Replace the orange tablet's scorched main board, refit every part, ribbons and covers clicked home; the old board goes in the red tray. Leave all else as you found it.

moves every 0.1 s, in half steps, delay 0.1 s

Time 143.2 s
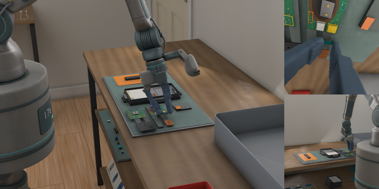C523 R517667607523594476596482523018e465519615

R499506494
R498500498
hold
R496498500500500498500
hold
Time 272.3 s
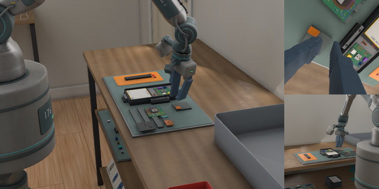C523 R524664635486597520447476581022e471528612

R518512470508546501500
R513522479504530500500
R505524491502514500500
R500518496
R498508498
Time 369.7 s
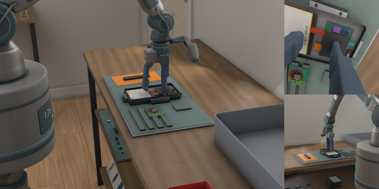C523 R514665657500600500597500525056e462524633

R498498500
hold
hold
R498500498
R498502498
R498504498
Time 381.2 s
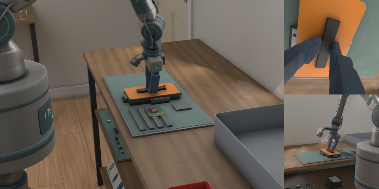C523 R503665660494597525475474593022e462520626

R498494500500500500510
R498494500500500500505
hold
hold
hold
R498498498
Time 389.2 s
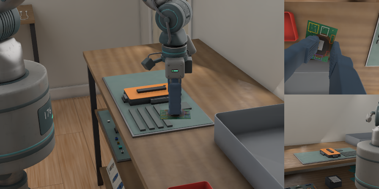C523 R518632538500600502504498600027e450507567

hold
hold
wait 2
R498498504
R497498506
hold
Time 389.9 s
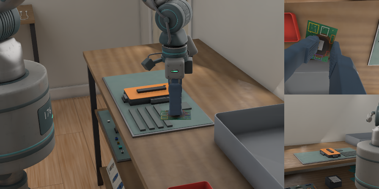C523 R518632537501600501506499600027e450507567

hold
hold
R501502492500498500500
R503508478500496500500
R505518462500492500500
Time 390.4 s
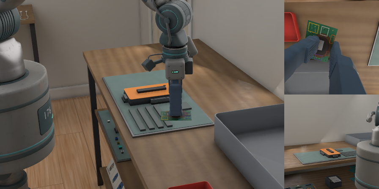C523 R519632537500600501505499600027e451508567

R506524448500490500500
R508532433498486500500
R510536423498484500500
R512538421498484500500
R512538421498486500500
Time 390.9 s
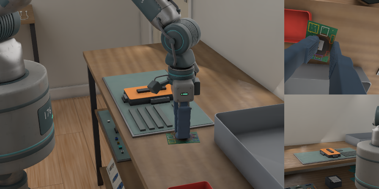C523 R521640521500600502494498600027e456517557

R512538419498486500500
R510538421498484500500
R509540425498484500500
R508542433498486500500
R506542452498490500500
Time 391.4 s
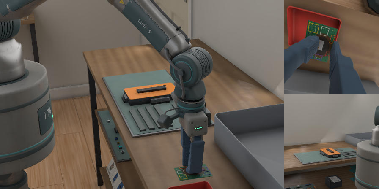C523 R525653497498600502478498598027e460534544

R503540474
R501532492
R500520500
R498508502
hold
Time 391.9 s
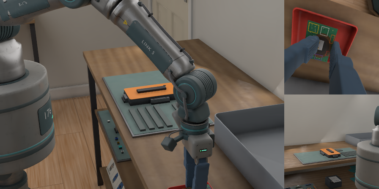C523 R526663492498600501475499597027e463545539

hold
hold
R500506502
R500516502
R498532502
R498540502498498498500
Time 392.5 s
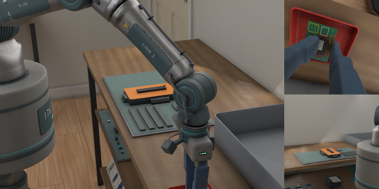C523 R526665491498600501475499597027e463547539

R498540502
R498528502
R498516502
R498504504
R500502504
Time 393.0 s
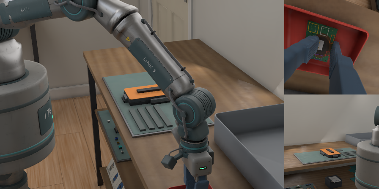C523 R526674491499600500474500597027e464553538

hold
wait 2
R498500502
R496498501500500500510
R496498501500500500505
hold
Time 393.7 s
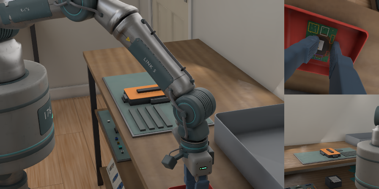C523 R526674491499600500474500597027e465553538

R498498504
hold
R498494504
R498488504
R498470502
R498452502500500500538
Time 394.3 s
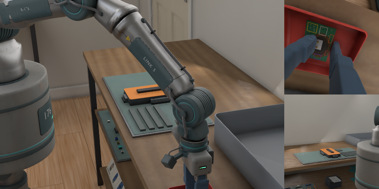C523 R526673492499600500474500597032e464552538

R498432504
R497418506
R497408506
R498408504
R498420504
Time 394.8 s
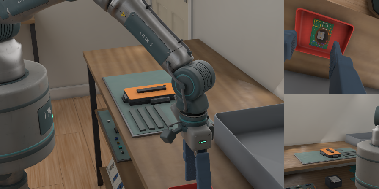C523 R526658492499600500474500597067e461540541

R498434504
R498452504
R498466504
hold
R498492502
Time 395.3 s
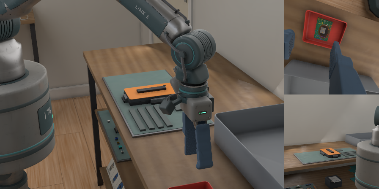C523 R525640493499600500474500597070e458531543

hold
hold
hold
hold
hold
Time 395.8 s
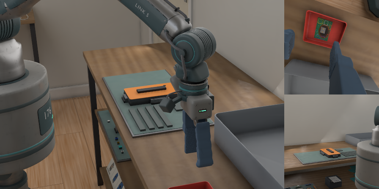C523 R525639492499600500474500597070e457531543

hold
hold
hold
hold
hold
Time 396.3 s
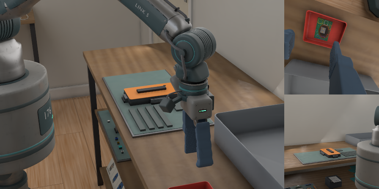C523 R525639492499600500474500597070e457531543

done
